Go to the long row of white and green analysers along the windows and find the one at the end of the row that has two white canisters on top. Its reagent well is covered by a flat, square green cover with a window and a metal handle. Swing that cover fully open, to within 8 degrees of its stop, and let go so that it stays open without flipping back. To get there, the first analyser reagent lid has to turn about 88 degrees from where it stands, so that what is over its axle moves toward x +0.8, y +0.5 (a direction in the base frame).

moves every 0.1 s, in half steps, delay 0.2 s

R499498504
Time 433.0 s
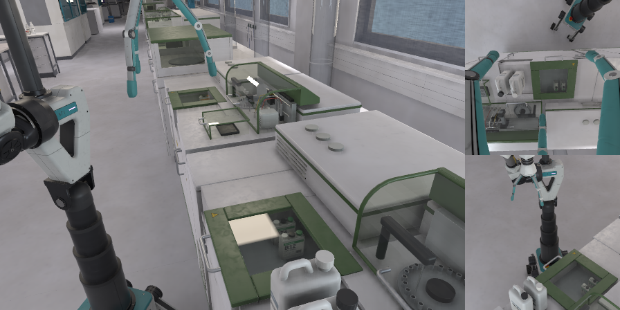C528 R465535400500600500529500596175t500404700i583548700m417548700e379494402

hold
R499500504e499494493
Re494486489
Re491474486
Re489468483
Re489460480
Re487456479
Re487454479
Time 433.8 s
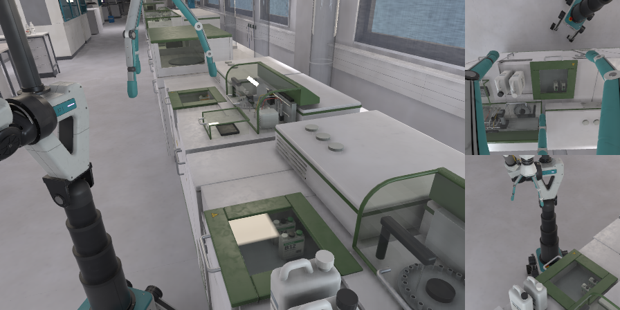C528 R465535400500600500529500596175t500404700i583548700m417548700e378491401

Re489454480
Re491456480
Re493460482
R497496503e494466483
Re496472487
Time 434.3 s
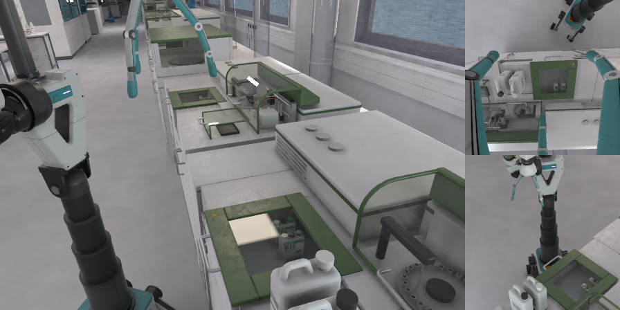C528 R465535400500600500529500596175t500404700i583548700m417548700e376481397

hold
hold
hold
hold
hold
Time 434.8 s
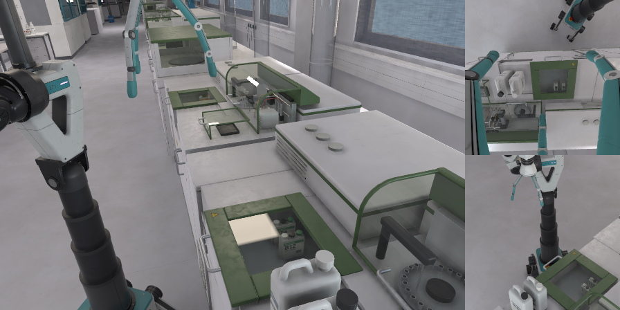C528 R465535400500600500529500596175t500404700i583548700m417548700e374475396

B500492500
B500478500
B500462500
B500452500
B500450500
B500457500
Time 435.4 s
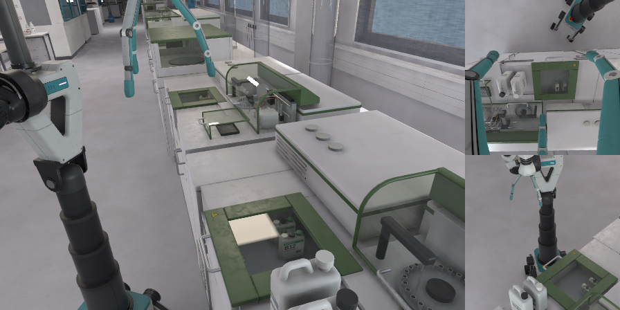C528 R464534397500600499529501596175t500404700i583548700m417548700e372476388

B500472500
hold
hold
hold
hold
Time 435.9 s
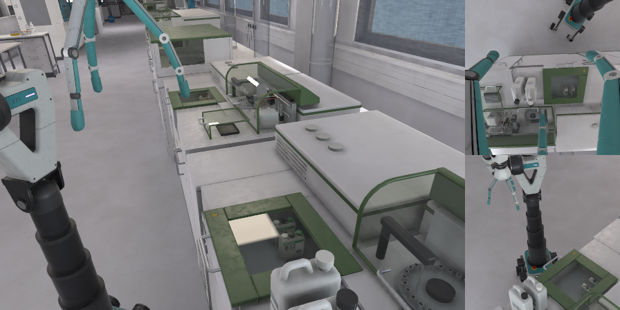C528 R456535370500600502529498596175t500404700i583548700m417548700e367475371

hold
hold
R489512486499494501500t500501500i499500500m501500500e503512477 B500500500
R490522501493486504500t500507500i494497500m506497500e513516476
R493536521487476507500t500512500i490494500m510494500e521522473
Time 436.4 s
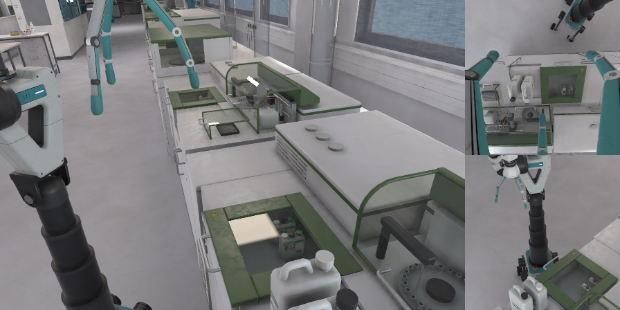C528 R459535379500600500529500596175t500404700i583548700m417548700e368475373

R494546534483468511500t500511500i490494500m510494500e525526472
R492554531482462513500t500511500i491494500m509494500e530532465
R489562531482458513500t500511500i491495500m509495500e537540457
R487564530482458513500t500511500i491495500m509495500e535542459
R487564530482456513500t500511500i490495500m510495500
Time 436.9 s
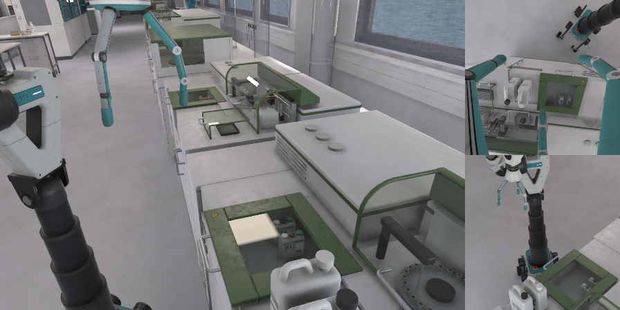C528 R457542380495599491513509599149t500419700i570540700m430540700e371479368

R487564530483456511500t500511500i491495500m509495500
R487564533483454511500t500511500i491494500m509494500
R486566534484454510500t500511500i490494500m510494500
R486566534486454511500t500511500i490494500m510494500e521510504
R486568534487454510500t500511500i490494500m510494500e520510503
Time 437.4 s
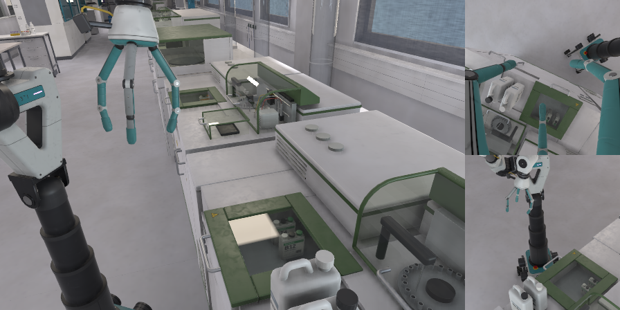C528 R454556384491597476481522596112t500439700i555532700m445532700e377485364

R487568535487452510500t500512500i490494500m510494500e520510503
R487570538490452507500t500512500i490494500m510494500e521514499
R487572538492452506500t500512500i489494500m511494500e521516496
R487574541493452504500t500505500i491495500m509495500e520518494
R487576541494450503500t500504500i495497500m505497500e520520491
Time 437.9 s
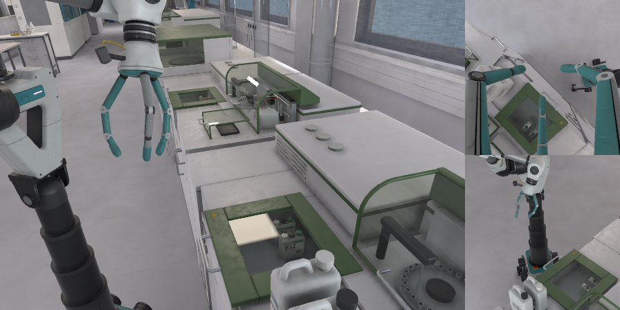C528 R452570390494593464449528581073t500459700i538522700m462522700e382487365

R486580545499450501500t500505499i496498499m504498499e520522489
R486582548501450501500t500512498i488494497m512493497
R485588555506452497500t500499500i499500500m501500500
R485594561510452496500t500496501i503502501m497502501
R485602569518456493500i506503501e523544469
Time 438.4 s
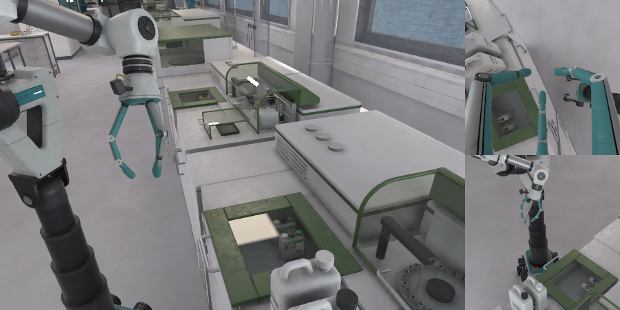C528 R451586398505592461423529557046t500471699i525515699m475514699e386490364

R482606575525462491500t500499500e524550465
R482608581534472491500e525560457
R481606582541484493500e527572450
R482598578545496497500m499500500e522580446
R485592572547506498500e520584443
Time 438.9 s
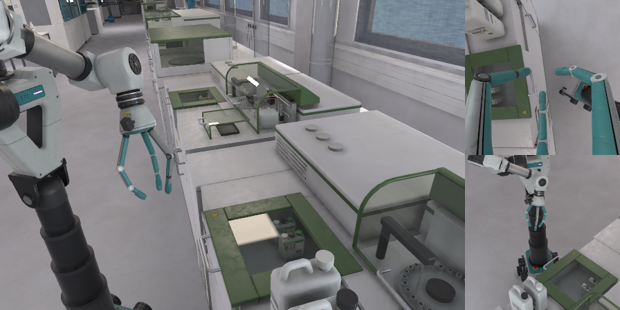C528 R449608412519595476411527536053t500467699i529517699m472516699e392499360

R485582564547516501500e514586443
R486572557545522503500e510586445
R487564547542528505500e503584446
R487558541541530507500e497582449
R487554533538532510500
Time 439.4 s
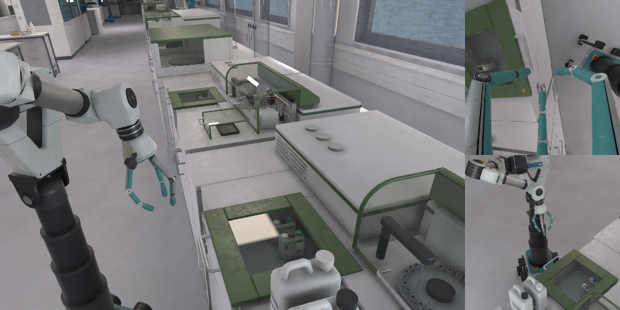C528 R446627429520598506413516547054t500467699i529517699m471516699e397515350

R489550528537534508500
R490548524535534510500
R490546521533536510500
R492544517533536510500
R492544514533538510500
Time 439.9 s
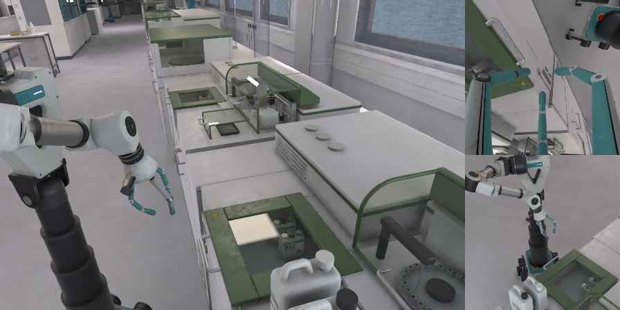C528 R444638437519594527426495567054t500467699i529517699m471516699e397531341

R493542510531538508500
R493540507531540508500
R496538504530540507500
R496538501530540507500
R497536500528540506500
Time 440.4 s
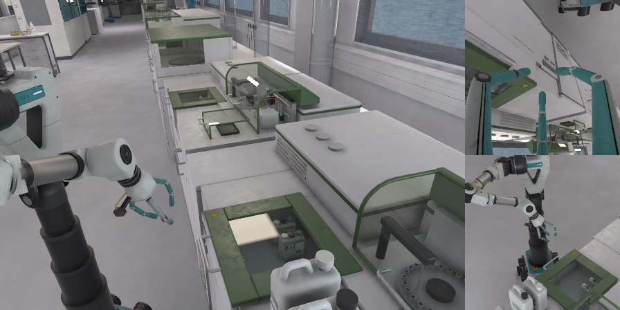C528 R443647440522588543447474581054t500467699i529517699m471516699e391550332

R497534497527540504500
R499532496527542504500
R501530493527542501500
R503528492527544501500e425584482
R503526489525540500500e428574488
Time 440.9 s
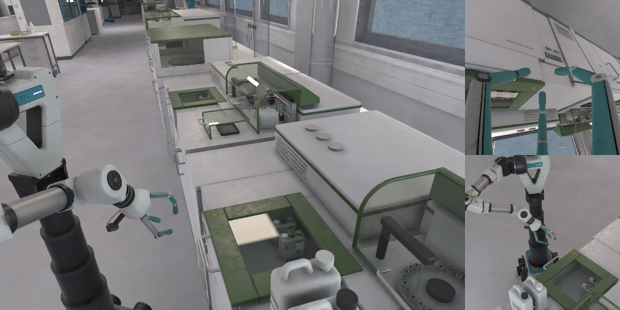C528 R444654440532579552473455585054t500467699i529517699m471516699e380569326

R501518493517530500500e448550490
R500510497510516499500
hold
hold
hold
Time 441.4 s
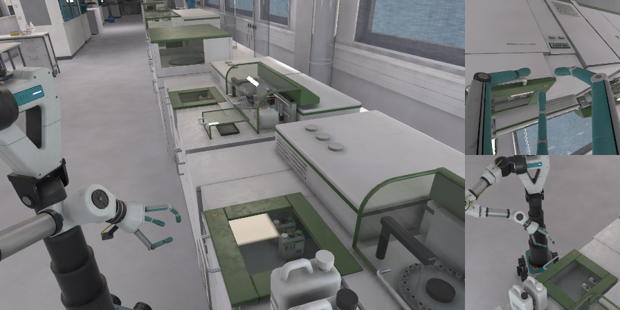C528 R445658438544572554494443582054t500467699i529517699m471516699e369583324

hold
hold
hold
R497496506
R499496507
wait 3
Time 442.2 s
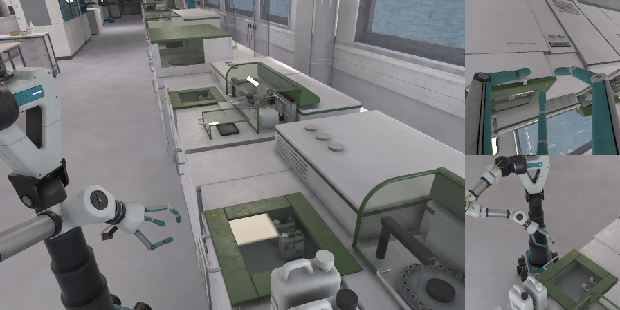C528 R445658438545571554494442581054t500467699i529517699m471516699e368584324

hold
R500506497508512500500
R503514492517526500500
R504520484524538498500
R507520482527542496500
R507518482528542494500
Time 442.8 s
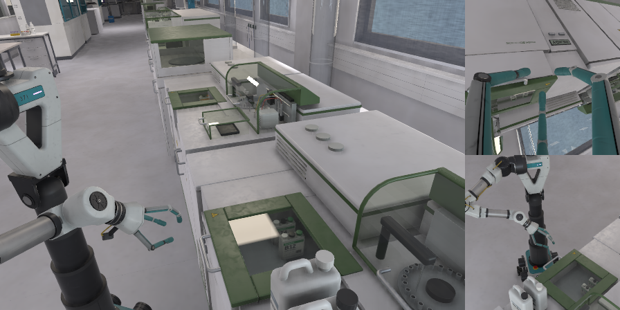C528 R446659438548569554499439579054t500467699i529517699m471516699e366587324

R510520479528542494500
R511518477528542494500
R513518476528540491500
R514514477530540490500
R514514474531538489500
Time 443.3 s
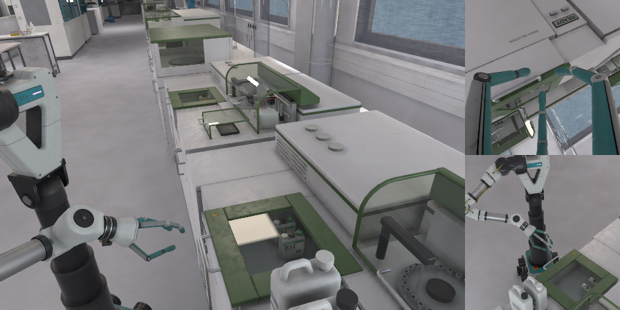C528 R449662433565558550518425564054t500467699i529517699m471516699e350603327

R515514473531538489500e410572548
R517514472532538487500e408572558
R518512473532538487500e407576571
R520510472532536487500e404580585
R518510473531532489500e406580595
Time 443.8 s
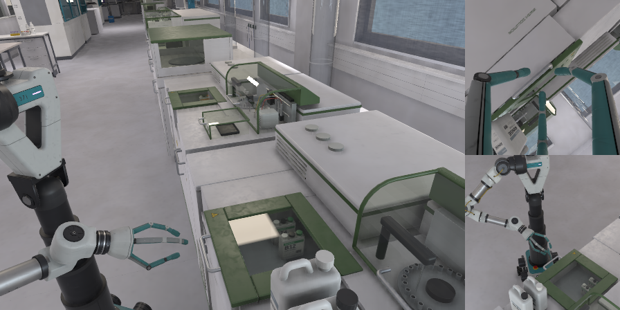C528 R453665427581543541527412539054t500467699i529517699m471516699e333617335

R518508473530530490500e413574602
R514506477525526491500e425562598
R511504483520520491500e440550587
R506502489511512494500e461532560
R503500494506506497500e478516534
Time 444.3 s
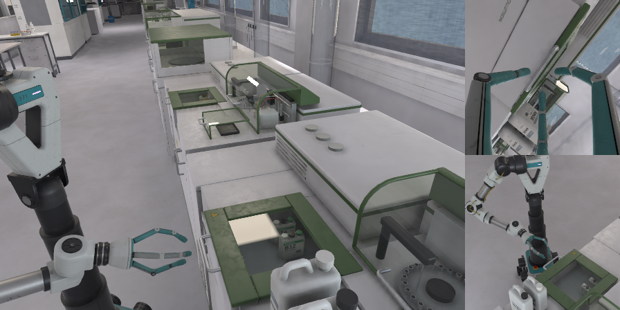C528 R458666420591529529526404513054t500467699i529517699m471516699e317633353

hold
hold
hold
R528508514t500503500i498499500m503499500
R554518522t500505500i496498500m504498500
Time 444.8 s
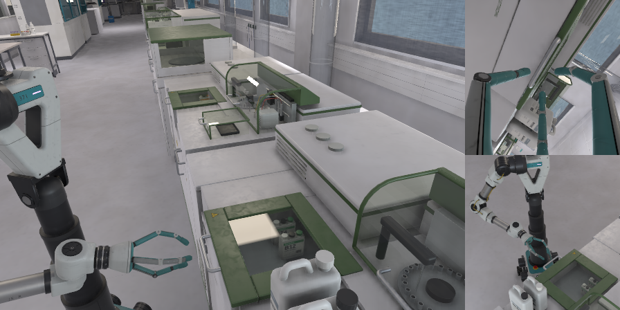C528 R459666418593525526524403506054t500467699i529517699m471516699e312637361

R574522528t500505500i496498500m504498500
R572520527t500505500i496498500m504498500
R555514521t500505500i496498500m504498500
R537508514t500505500i496498500m504498500
R518504507t500505500i496498500m504497500
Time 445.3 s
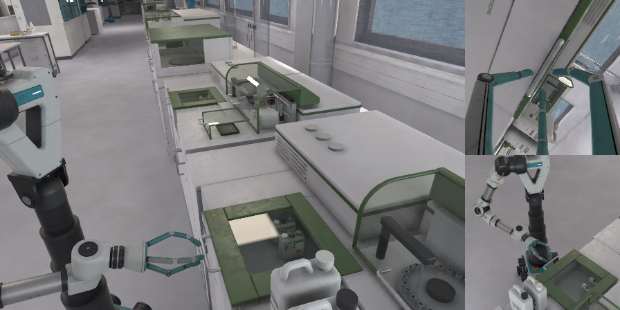C528 R469670421593525526524403506043t500473699i524514699m476514699e321641365

Rt500505500i497498500m504497500
Rt500505500i497498500m504498500
Rt500505500i497498500m504498500
Rt500505500i497498500m504498500
Rt500505500i497498500m504498500
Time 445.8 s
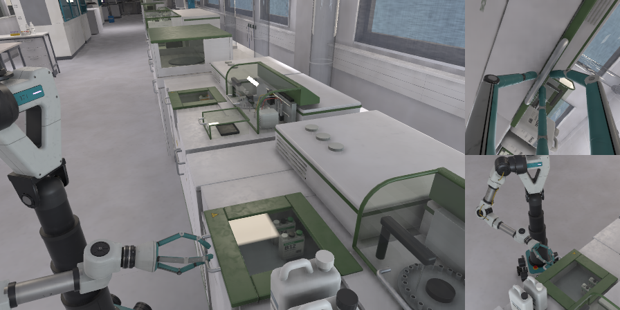C528 R474671423593525526524403506027t500482699i519511699m482510699e326643366

Rt500505500i497498500m504498500
Rt500505500i497498500m504498500
Rt500499500i497498500m504498500
Rt500499499i497498500m504498500
Ri497498500m504497500
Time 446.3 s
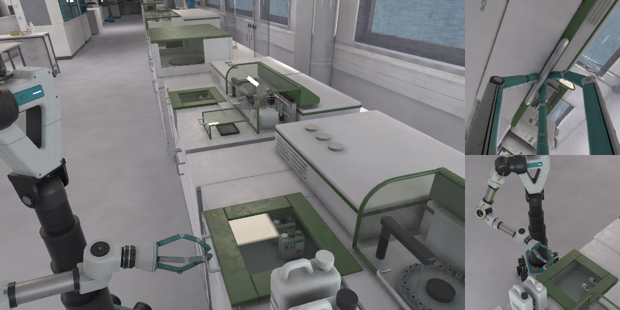C528 R474671423593525526524403506014t500489700i514508699m489507699e326643366

Ri497498500m504497500
Rt500499500i497498500m504497500
Ri497498500m504497500
R499488504499500501500i496498500
R499474504499500504500
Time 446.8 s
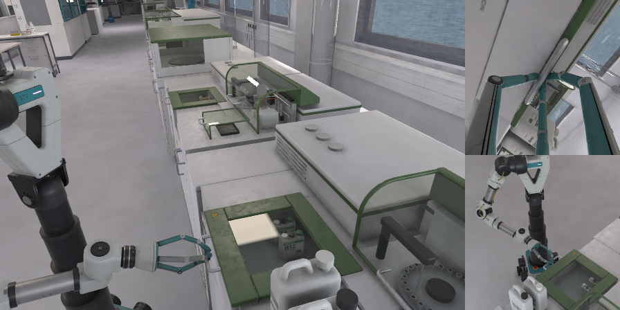C528 R474671423593525526524403506007t500487699i509505699m494503700e326643366

R500450503499500507500i496498500
R501428501499500510500t500501499i496498500
R504400501496500513500t500518494i485492493m517491492
R507378504494500514500t500536487i471484483m532483482e590420403
R514366506493500518500t500546481i459479473m543478471
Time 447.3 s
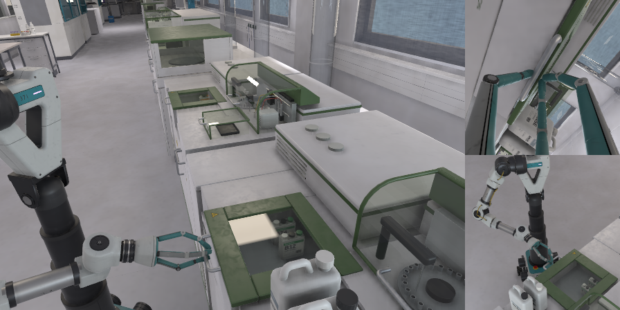C528 R474666423592528525528404507012t500474702i506502700m495501700e332638357

R520362508493500518500t500538483i460482475
R524358510494500520500
R530358513494500517500m541481473e614428467
R537358514494500517500
R544360515494500514500
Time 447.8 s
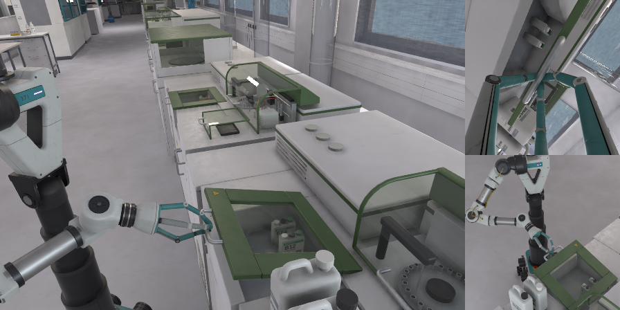C528 R478642424589540524538408510003t500485698i504497697m498496698e352623342

R552362518494500514500
R559364520496500513500
R567368521496500513500e625416516
R572372524497500511500e619414525
R579374525499500510500t500534485e613410531
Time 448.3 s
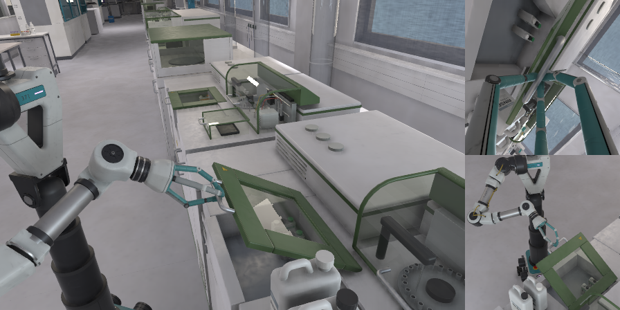C528 R488617426583550522549414513003t500486698i504497698m498496698e377610341

R586378527497500508500e606412541
R592384529499500507500e599414548
R596390531499500507500e594416556
R602396531500502506500e587418560
R606402532499502504500e581418566
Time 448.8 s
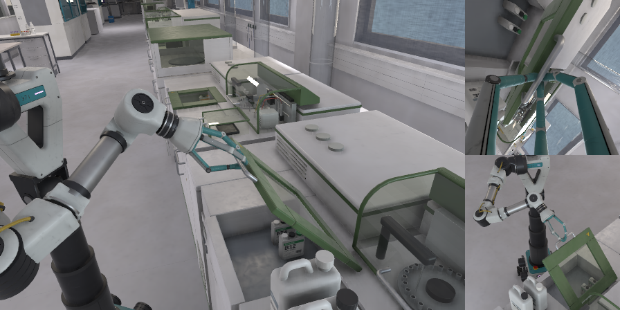C528 R505596431579558522556419516003t500486698i504497697m498496698e400593348

R610410534499502504500
R612418535499500504500
R615426535
R616434536500500503500
R613442536
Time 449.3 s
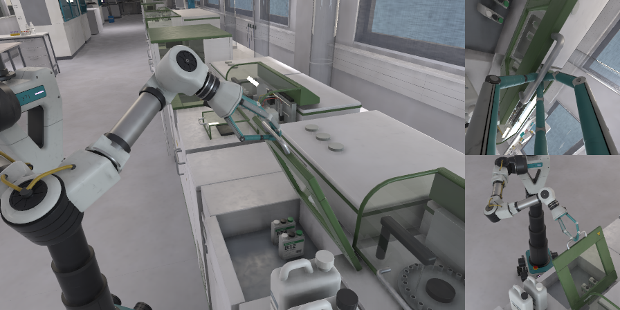C528 R527580437575562521560422517004t500486698i504496697m498495698e417577363

R608450534
R595460529
R581468527
R564472521499502499500
R548478517
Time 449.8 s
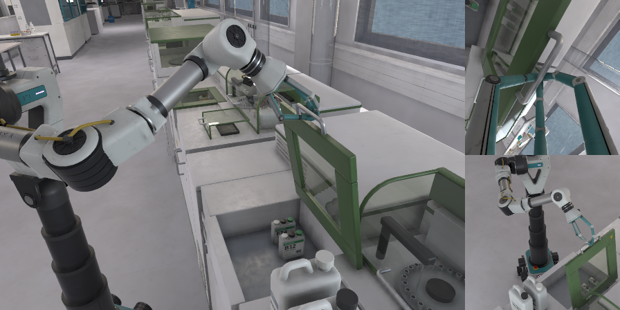C528 R551572444574564521562423517005t500486698i504495697m498494698e428564382

R533480513
hold
hold
hold
hold
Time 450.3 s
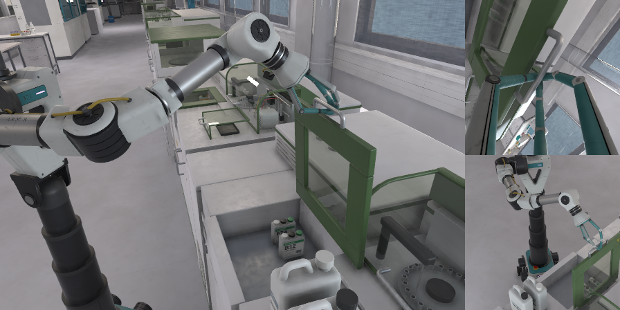C528 R562570447574564520562423517006t500486698i504495697m498493698e431558395

R494492503i462484476m540483474
R490490501t500524490i474491485m527491483
R473480496t500505498i498505498m501505497
R453466490t500492501i516515502m483516501e493494462
R428444482t500491501i517516503m482516502e488488438
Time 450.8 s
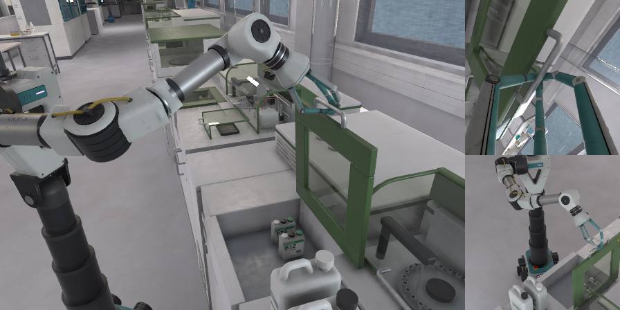C528 R563570447574564520562423517006t500485698i504495697m497494698e431558395

R405428476t500495501m485512503
R398426472t500498500m495505501
R405428474
R416434479t500501500
R432446486t500501500
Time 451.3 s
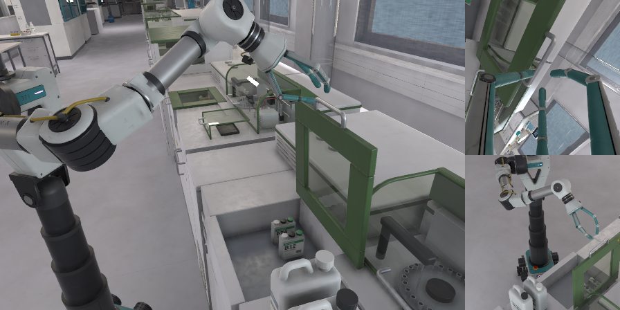C528 R547557442575563520561422516037t500475700i521512700m479512700e428556383

R456466496
hold
hold
hold
hold
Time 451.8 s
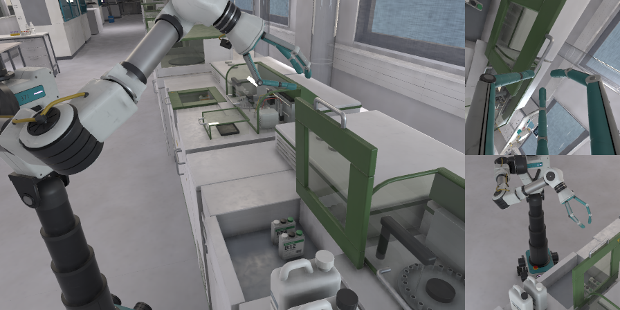C528 R537548440574564520562423516036t500476699i521512700m479512700e426553375

hold
hold
hold
hold
hold
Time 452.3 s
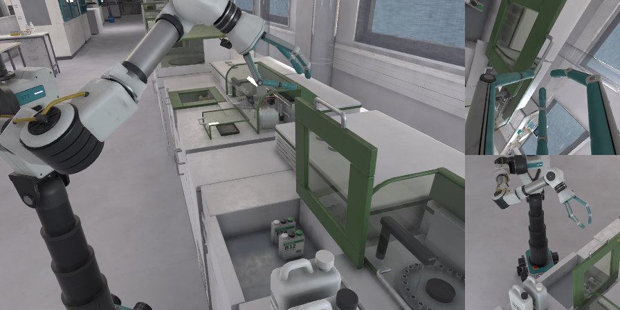C528 R537548440574564520562423517036t500476699i521512700m479512700e426553376

hold
hold
hold
